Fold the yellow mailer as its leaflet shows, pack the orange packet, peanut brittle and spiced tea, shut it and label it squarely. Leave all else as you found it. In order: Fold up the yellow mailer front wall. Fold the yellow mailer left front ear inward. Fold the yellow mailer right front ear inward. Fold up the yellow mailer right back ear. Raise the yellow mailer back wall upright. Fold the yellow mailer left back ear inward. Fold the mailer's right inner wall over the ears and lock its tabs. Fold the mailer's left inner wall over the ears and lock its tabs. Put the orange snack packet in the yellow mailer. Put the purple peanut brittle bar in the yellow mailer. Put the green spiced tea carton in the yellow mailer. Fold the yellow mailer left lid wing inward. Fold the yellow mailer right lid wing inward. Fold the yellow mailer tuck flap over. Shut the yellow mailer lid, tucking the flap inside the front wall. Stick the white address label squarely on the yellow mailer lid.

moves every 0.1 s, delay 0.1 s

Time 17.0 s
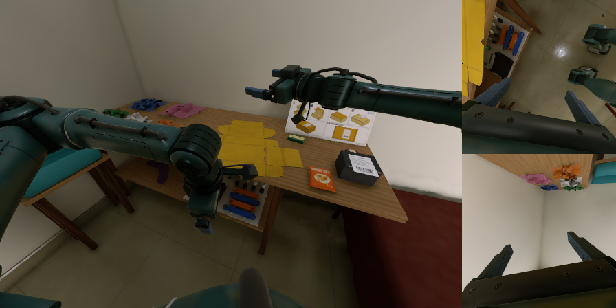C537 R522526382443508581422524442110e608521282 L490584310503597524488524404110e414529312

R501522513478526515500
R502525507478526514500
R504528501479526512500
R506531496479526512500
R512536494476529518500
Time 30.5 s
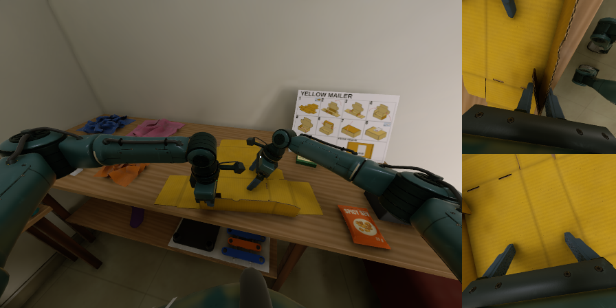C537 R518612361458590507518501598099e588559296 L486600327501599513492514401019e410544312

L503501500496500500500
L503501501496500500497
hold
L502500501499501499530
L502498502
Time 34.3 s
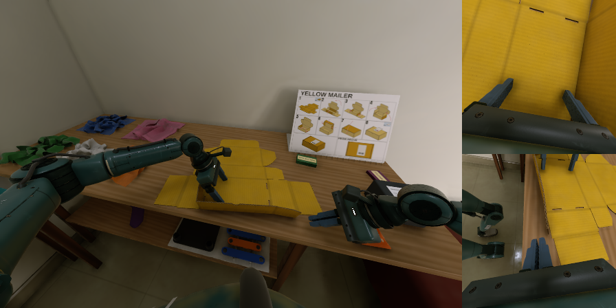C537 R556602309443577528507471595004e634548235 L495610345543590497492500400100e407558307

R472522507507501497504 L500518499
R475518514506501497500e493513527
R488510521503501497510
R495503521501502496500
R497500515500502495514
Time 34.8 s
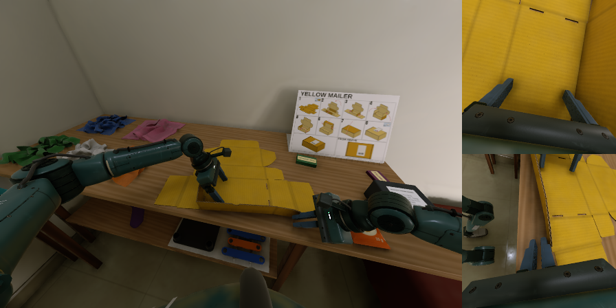C537 R547609315447577535507463592014e631554245 L495611346544590497492500400100e407558307

R496498511499503493500
R494498509499503492517
R491498508499504490500
R489498508499504489518
R485499507498505487500
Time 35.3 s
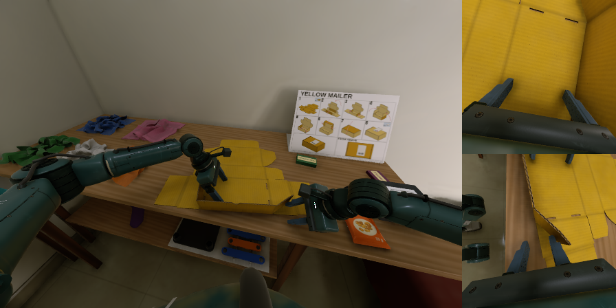C537 R544608320461584537507462592040e627556256 L495610346543590497492500400100e407558308

R481498507497506484513
R475496506495507482500
R472494507494507482489
R474495506492505485500
R478496505490503490477
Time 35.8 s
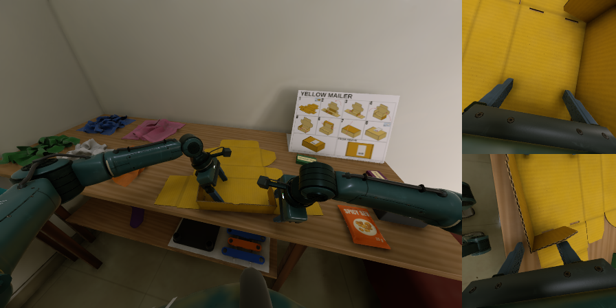C537 R533605323492593535508466594061e610557282 L495610346544590497492500400100e407558307

R483496503490501495500
R486497502491500499482
R489498502491500501500
R491498501492500501485
R493499500493500501500
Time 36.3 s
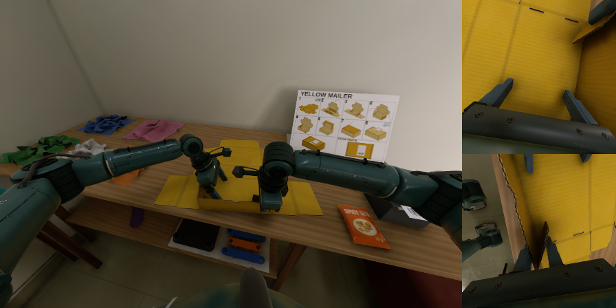C537 R524603324501598518508482598025e596555293 L495610346544590497492500400100e407558308

R495499501495500501493
R497500501495499501500
R497501501496499501497
R498501501498500500500
R498501501499500500530
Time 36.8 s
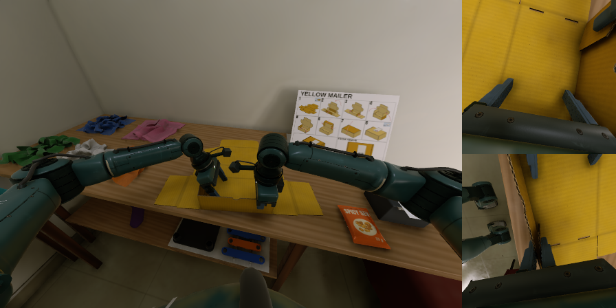C537 R522602324500600508508492599010e593555295 L495610346543590497492500400100e407558307

R498499502
R499496504
R501487505498500500500
R502478505496501501500
R506474510495506501500
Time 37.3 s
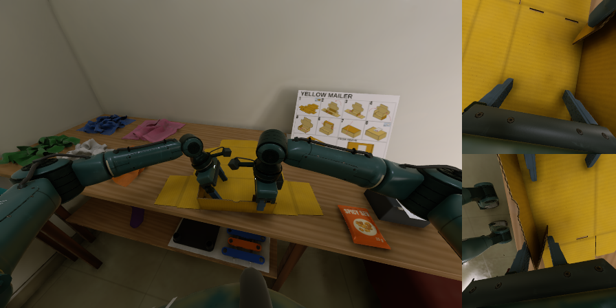C537 R521599324500600506508494599039e592554295 L495610346544590497492500400100e407558308

R512476516494513501524e502486501
R518484523495521502500e505488499
R522494528497528502500
R523499530498532502500
R523501530498532502500
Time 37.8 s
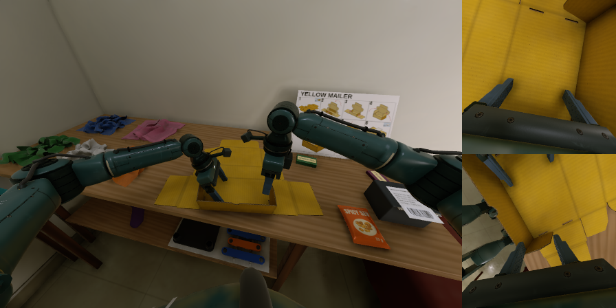C537 R529589333498600499537502593062e594548296 L495611346544590497492500400100e407558308

R522505531498532502500
R521508531498532502500
R519511531499531502500
R517514532499531503500
R515518532498532503500
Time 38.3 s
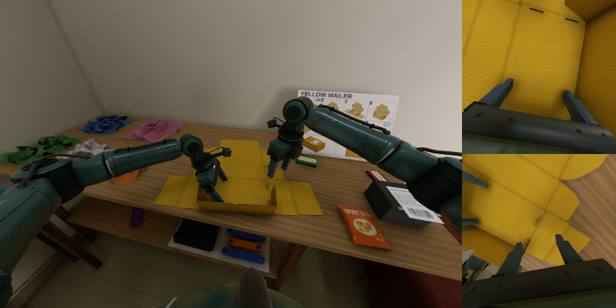C537 R540591349493600498583507555065e595550295 L495611346544590497492500400100e407558307

R514520532498532502500
R514521531498530502500e489502505
R513523529499528502500
R509528520499519501500
R504531511500509500500
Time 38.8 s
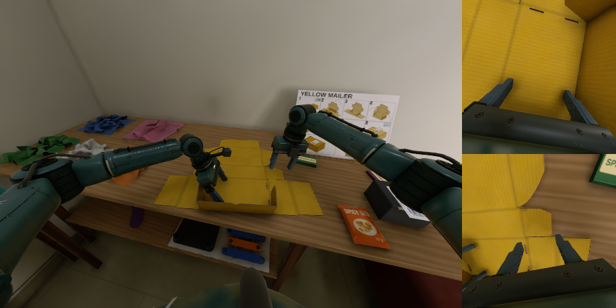C537 R548601365488599500599512501065e589552297 L495610346544590497492500400100e407558308

R501526505500503500500
R500517502
R500512501
R500509502
R500506502
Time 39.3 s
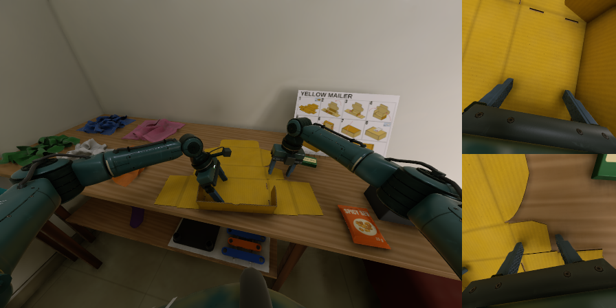C537 R549612367488599501599512492064e586557298 L495610346544590497492500400100e407558308

hold
hold
R495505502
R491504502
R486503502
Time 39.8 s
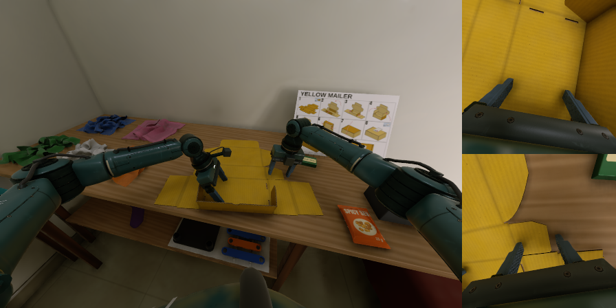C536 R549612367489599501599511492065e585557298 L495610346543590497492500400100e407558308

R485501502
R489495502500500500500
R491489502500500499500
R489484502500499495500
R486484502499499491500
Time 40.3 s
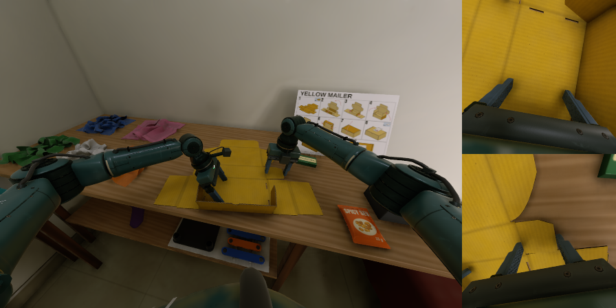C537 R545610367492600501599508491066e583556299 L495610346543590497492500400100e407558307

R483485502498499487500
R484488502499499488500
R498492501500499499500
R514499500501500512500
R520511499501500519500
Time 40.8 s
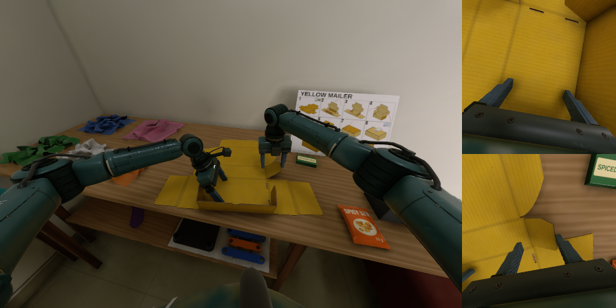C537 R542602368509600500599491492065e575550303 L495610346544590497492500400100e407558308

R514521500501499521500e533517485
R505523501501500518500
R500517502501500513500
R493510502501500508500
R490503502500500505500
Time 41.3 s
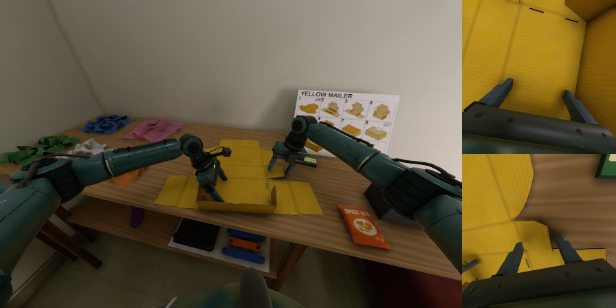C537 R547610367477597502597523493065e589557296 L495610346544590497492500400100e407558307

R491494502500500509500
R496487502501500515500
R497484502501500519500
R495483502501499518500
R490484502501499513500
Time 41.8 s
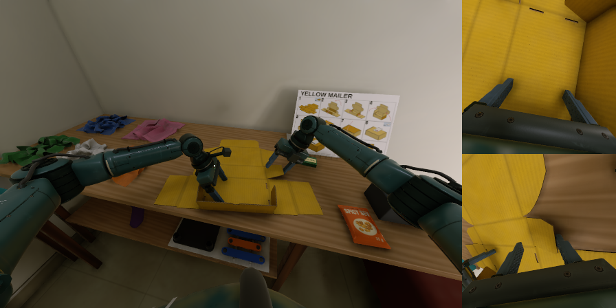C537 R544605367457590504590544493065e592560294 L495610346543590497492500400100e407558308

R484486502500500506493
R479491503499500496500
R476496503499500487484
R476501503498500481500
R477505503498500479491
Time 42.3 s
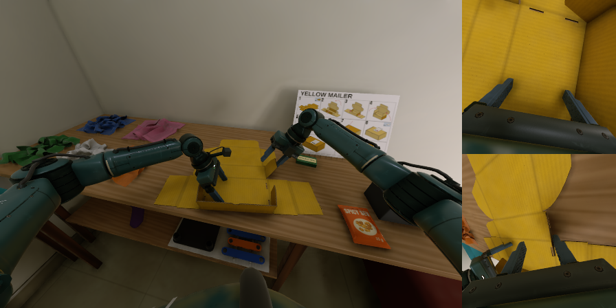C537 R535598368454589504588546493049e588558296 L495610346543590497492500400100e407558308

R477509504499500483500
R478513504499501489500
R481517503499501494500
R484519503
R490517502
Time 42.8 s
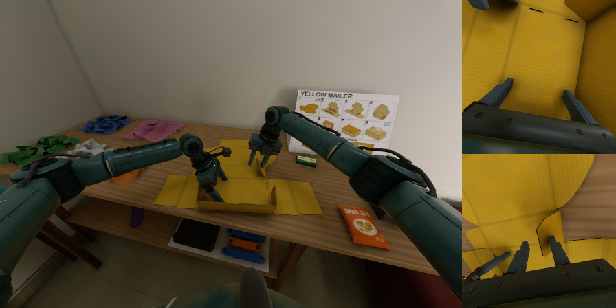C537 R522603369480598502598521492040e571554303 L495610346544590497492500400100e407558308

R494514502
R497512502e497502500
R498511502e498500500
hold
R501502502
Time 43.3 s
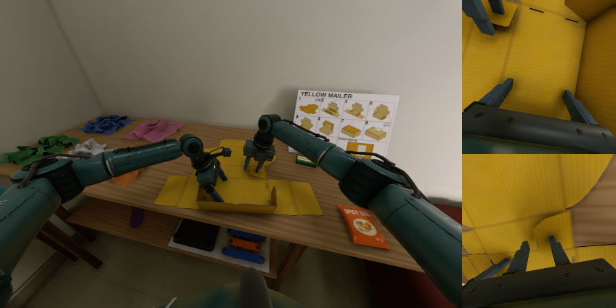C537 R520609369479598502598521492040e569556303 L495611346544590497492500400100e407558307

R509492506500500497500
R519483512501500493500
R525485517506501491500
R526493518509501491484
R524499516508501492500
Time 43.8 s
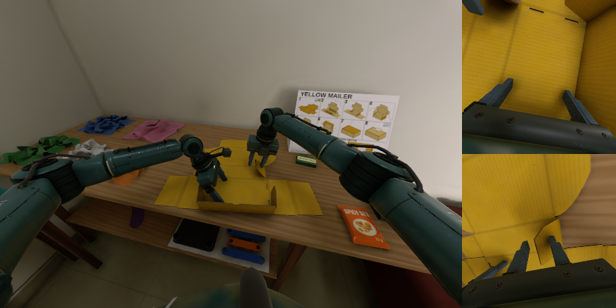C537 R527604373488599506599513492040e569552304 L495611346544590497492500400100e407558308

R519503513505501493500
R515506510502500494500
R512506508500500495500
R507504505
R503503503
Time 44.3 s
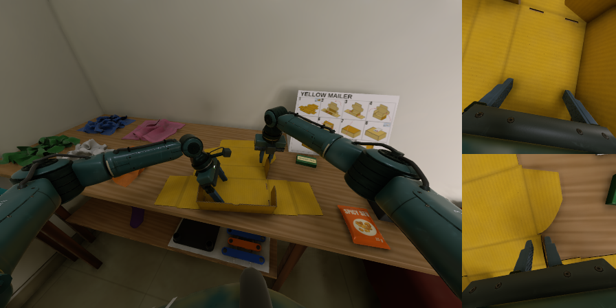C537 R536605379500599514600501492024e570550304 L495611346544590497492500400100e407558307

hold
hold
hold
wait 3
R500503501
hold
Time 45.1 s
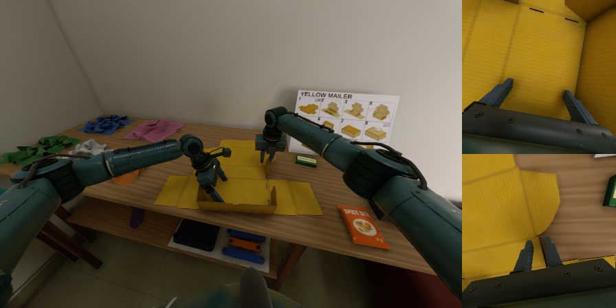C537 R537605379501599514600500492024e569550304 L495611346544590497492500400100e407558307

hold
hold
R500501502500500500496 L500519498
L500520498
R501502501500500500496
R501502501
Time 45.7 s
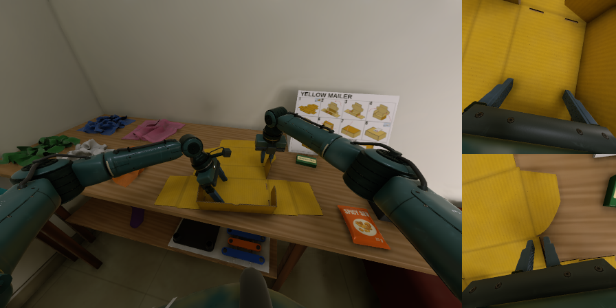C537 R537605379501599515600500492017e570551304 L495611346544590497492500400100e407559307

R501502501499500500496
hold
R500502502500500500497
hold
R500502501499500500497
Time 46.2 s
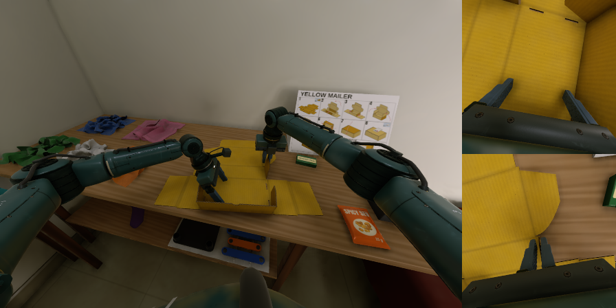C537 R537605379501599515600500492010e570551304 L495611346544590497492500400100e407559307

R500501500
R500494492499500500497
R500487483498500500500
R498485476497499500500
R496485473496499500506e522493495
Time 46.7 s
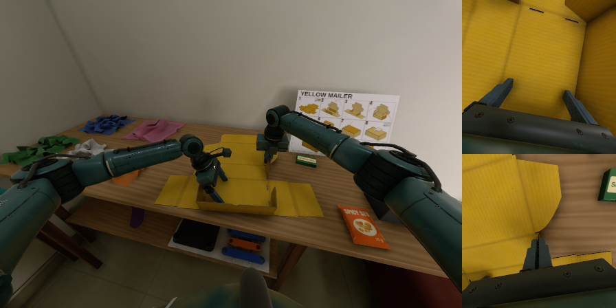C537 R537602375501599515600500491003e574550302 L495611345544590496490500400100e407558307

R495489470
R495495468494498501500
R495501468
R495507467494499501500
R495512468494499500500
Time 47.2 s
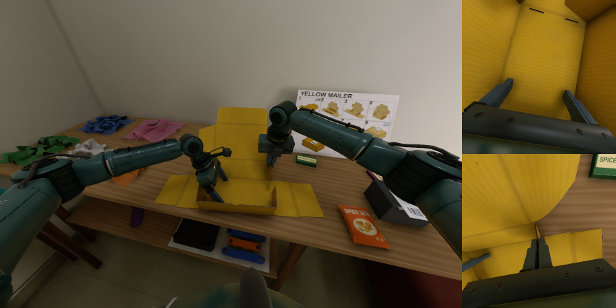C537 R537596361501599512600500491003e586548299 L495610345544590496490500401100e407558308

R495516470
R496520473495499501500
R496524477
R497530486496499501500
R498534495497499501500
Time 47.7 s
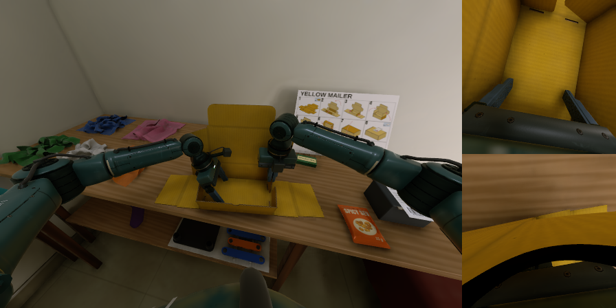C536 R535602348501600508600499491003e593553296 L495610346544590496490500401100e407558308

R499534499
R499530501
R499528501
R499524502e498507499
R499518502
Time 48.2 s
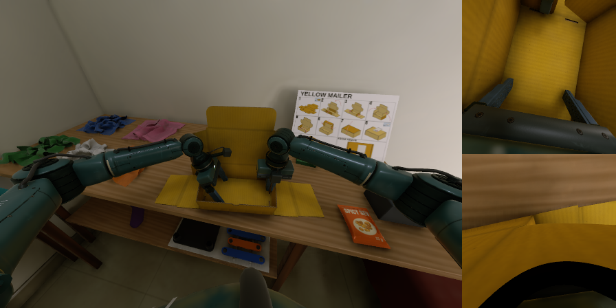C536 R535611347501600507600499492003e593558295 L495610346544590496490500400100e407559308

hold
hold
R499514501498499501490 L496496497500498502460
R499516501 L491472494499496502460e488484497
R499517501499500501500 L484452493497493500460e481476494
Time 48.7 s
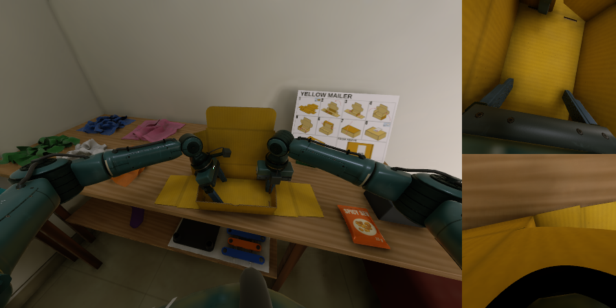C537 R535613347501600506600499492003e592558294 L493605344543590496492499400090e405556307

L475451492494490499460e475477488
L469462495489486497460e474485484
L466472498486482496460e475490482
L466486502483479496460e478496482
L468496505481477496460e481498483
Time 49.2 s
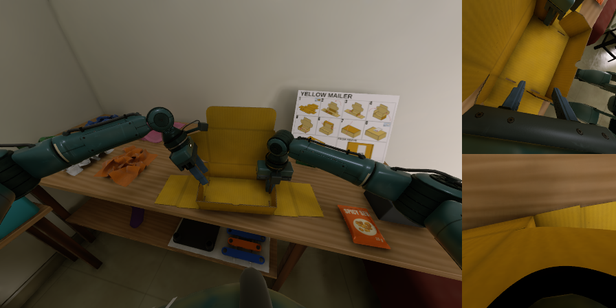C537 R535613347501600506600500492003e592558294 L479587341548587492516482403049e394549301

L470501508480475496460
L471503510481475495464
L473505512481475495500
L475506515480475495500
L479508519480475496500
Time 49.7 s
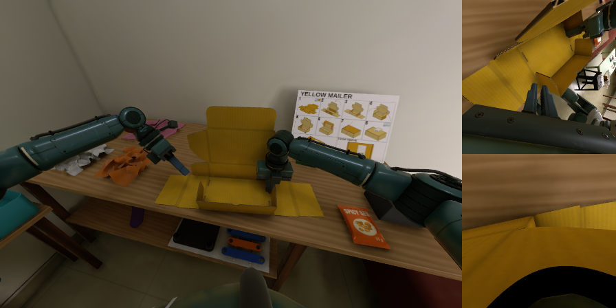C537 R535613347501600506600500492003e592558294 L463587345561578487552448432004e386549293

L481509523481475496500
L483510524481475495500
L485510526482476495500
L490511532486481497500
L498511537490487498500e521503522
